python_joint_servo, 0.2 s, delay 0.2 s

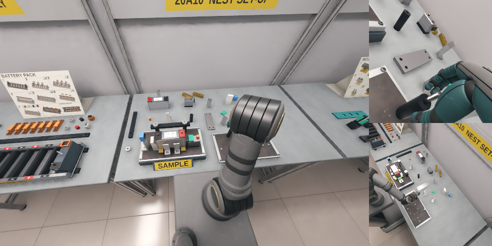R joints -6 19 -52 129 80 48 -118, 392 -165 92, 4 3 -100, 97 25 4, 39, tips 13 13 105, 17 65 106, 4 65 105. Torso joints 576. Base. Head -6 53. Camera 14 151 690, 60 -6 -80, -10 -100 0
arm.servo_j([-0.113, 0.328, -0.909, 2.258, 1.393, 0.836, -2.066])
arm.gripper.move(0.039)
arm.move_thumb(0.013, 0.013, 0.105)
arm.move_index(0.017, 0.065, 0.106)
arm.move_middle(0.004, 0.065, 0.105)
torso.move(0.576)
base.move(0.000, 0.000, 0.000)
head.move(-0.099, 0.920)

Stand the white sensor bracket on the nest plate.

arm.servo_j([-0.326, -0.096, -0.915, 2.263, 0.787, 0.571, -1.388])
arm.move_thumb(0.012, 0.013, 0.104)
